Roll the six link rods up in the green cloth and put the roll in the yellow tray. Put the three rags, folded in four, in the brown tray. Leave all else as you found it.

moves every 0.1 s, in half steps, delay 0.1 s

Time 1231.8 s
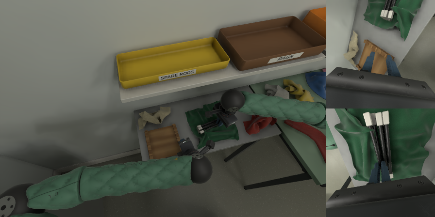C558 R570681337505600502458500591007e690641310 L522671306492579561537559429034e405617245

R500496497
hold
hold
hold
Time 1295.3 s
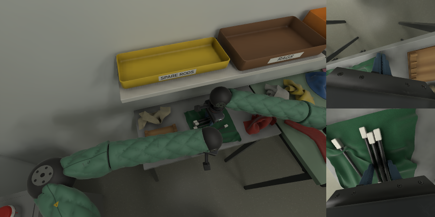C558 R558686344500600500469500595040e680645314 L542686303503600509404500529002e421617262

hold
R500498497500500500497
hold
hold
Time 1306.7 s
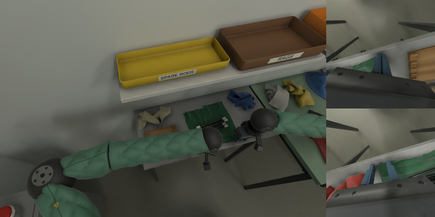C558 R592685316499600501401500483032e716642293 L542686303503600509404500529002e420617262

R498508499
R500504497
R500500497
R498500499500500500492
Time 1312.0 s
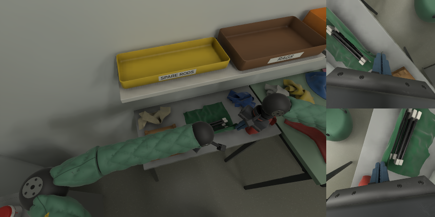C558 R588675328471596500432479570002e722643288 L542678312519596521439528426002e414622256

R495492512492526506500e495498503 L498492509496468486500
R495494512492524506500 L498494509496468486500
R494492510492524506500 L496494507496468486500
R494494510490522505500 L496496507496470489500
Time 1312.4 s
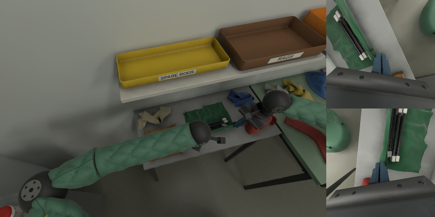C558 R587674331466594500446481582002e722643288 L542677314524594523460531413002e412625254

R495494512490522505500 L499494507496472489500
R496494510492520506500 L499494507496474489500
R496494507493520505500 L498494506496474489500
R498492506493518505500 L496494505498478490500
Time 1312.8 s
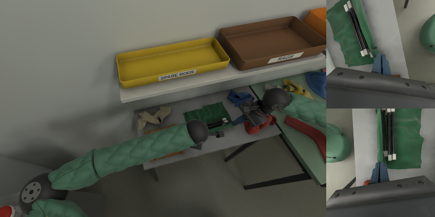C558 R587673334463593499460485590002e722644288 L542676316526593525480530407002e411627253

R496494507495514503500 L496496505499480492500
R498496506495512503500 L499496504498484493500e500506500
R497496503496510502500 L499496502498486496500
L497496500500492497500
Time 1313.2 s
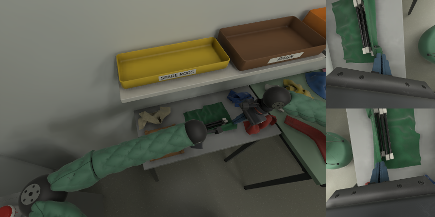C558 R586673335460592499469488594002e722643287 L542676317528592527493530405002e411627253

R498498499
hold
hold
hold
L500496497
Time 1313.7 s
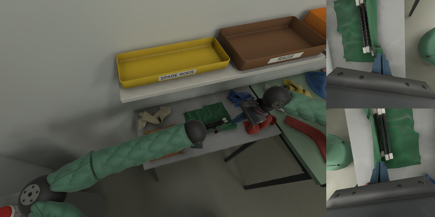C558 R586673335460592499469488594002e722644287 L541676317528592528495530405002e410628252

hold
R499496502498504499500 L497498500498496499500
R497498503496506499500 L496498505495492496500
R495498506493510499500 L496496507494488495500
R494500510493512499500 L495496509492484493500
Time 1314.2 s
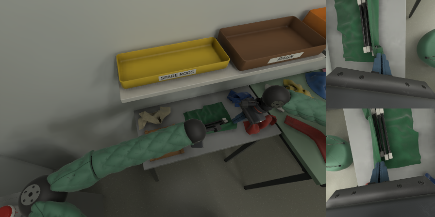C558 R586673336460592498473491596002e721644288 L541676319529592526500528404002e411628252

R494498513491512498500 L494496510491482492500
R494498513490514499500 L494498513489480491500
R494498513489516498500 L494496513489480491500
R492500512489516498500 L495496512490478494500
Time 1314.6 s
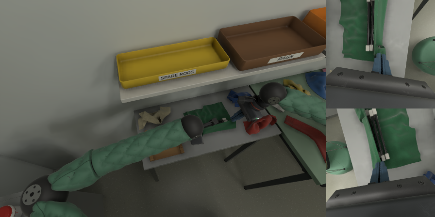C558 R585673339461592495483498598002e719644290 L540676321531592524514520403002e411630252

R492500512491514498500 L494496510490478494500
R494500513491512498500 L494498510491480492500
R495500512491512498500 L494498510489480491500e503506503
R494500510490514496500 L494498510488480492500
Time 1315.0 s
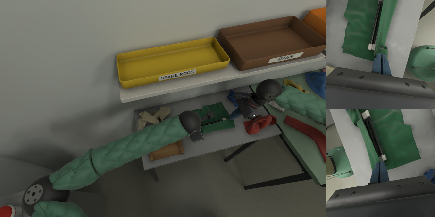C558 R583674342461592492492505600002e716645292 L539676324533592522529512405002e411631252

R494500510490514496500 L495498512488478492500
R494500510490514496500 L495498512490478494500
R494502510491514498500 L494500510488478492500
R494502510491512498500 L494500510488478492500
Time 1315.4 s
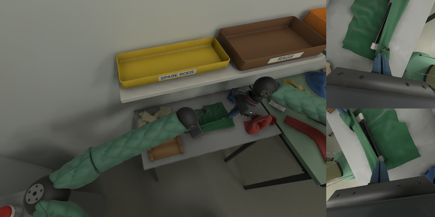C558 R582675345462592489502513599002e714646295 L539676327535592519544502410002e411632253

R495502509490512496500 L495502509490480494500
R496502507491512498500 L495500509490482494500
R495500506493510499500 L495500506491484495500
R496500505494506498500 L496500505493488496500
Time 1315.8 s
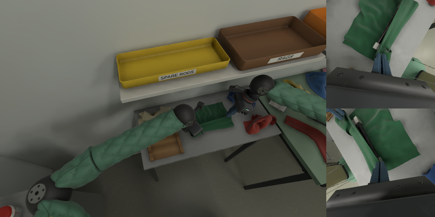C558 R581676347462591486509519598002e712646296 L538677329536592516554493416002e411633253

R497498503497504497500e485498511 L497498500497492497500
L497498500498496499500
hold
hold
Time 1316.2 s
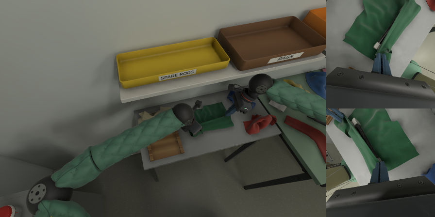C558 R581676347462591485512521597002e711645296 L538677330537591516558490419002e411634253

hold
hold
R498500499498502499500 L497498497498498499500
R497504500497502497500 L497498497496498499500
R497506500495504496500 L497498500496498499500
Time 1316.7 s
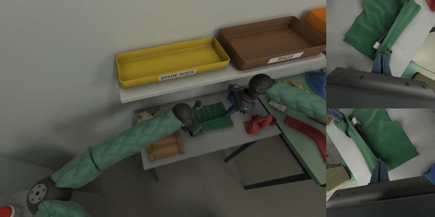C558 R581677348462591484512522597002e711645296 L538677330537591515559490420002e411634253

R497506503497504495500 L497500500494496498500
R497506503497504495500 L497500500494496498500
R497508503495504496500 L497500500493496499500
R497508503494504495500 L497500500491496498500
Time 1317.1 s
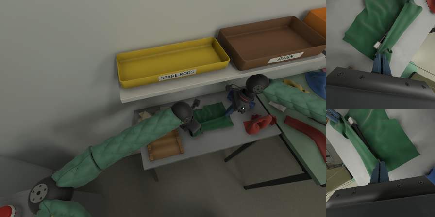C558 R580679349465592482516525596002e709646298 L537678330538592512560485422002e412635253

R497508503495504493500 L497500500493496496500
R496506502497504495500 L494500500494496498500
R497506500497504497500 L496498499496496499500
R500504500497504497500 L498498499496498499500
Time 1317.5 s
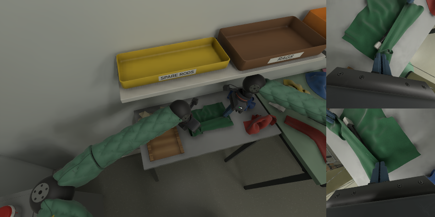C558 R580681349467592480519527594002e707646299 L537678331540591509562480424002e412635253

R500502500 L498498499
hold
hold
hold
hold
